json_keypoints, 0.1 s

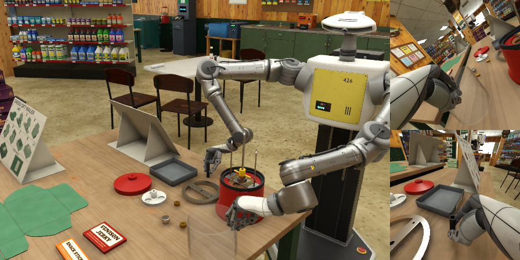R 460 -426 38, 53 -2 -85, -3 -100 0, 5, tips 16 35 134, 17 63 136, 7 49 68, -11 46 60. L 834 -32 135, 12 -34 -93, -32 87 -36, 0, tips 17 -43 133, 27 -58 135, 6 -57 135, -11 -47 60. Base. Camera 1569 411 794, -72 -59 -37, -64 77 0
{"right": {"points": [396.7, -424.2, 140.0, 460.3, -413.7, 38.1, 459.6, -438.5, 38.1], "thumb": [15.9, 34.5, 134.0], "index": [17.3, 62.5, 135.7], "middle": [6.8, 48.6, 67.8], "ring": [-10.8, 46.2, 60.1]}, "left": {"points": [818.8, 8.5, 247.2, 830.5, -23.7, 131.8, 836.9, -41.2, 139.0], "thumb": [17.4, -43.0, 133.1], "index": [26.8, -57.5, 135.0], "middle": [6.2, -56.5, 135.2], "ring": [-10.9, -46.8, 60.4]}, "base": [0.0, 0.0, 0.000]}

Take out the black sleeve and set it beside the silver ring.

{"right": {"points": [396.8, -424.2, 139.8, 460.4, -413.1, 37.9, 459.7, -439.0, 37.9], "thumb": [15.9, 33.1, 134.0], "index": [17.4, 63.6, 135.6], "middle": [6.8, 48.5, 67.6], "ring": [-10.8, 45.6, 60.4]}, "left": {"points": [818.7, 9.2, 247.7, 830.7, -23.6, 132.4, 837.1, -41.1, 139.8], "thumb": [16.4, -80.0, 113.1], "index": [20.1, -36.0, 123.9], "middle": [4.3, -32.3, 118.4], "ring": [-10.9, -46.1, 60.7]}}
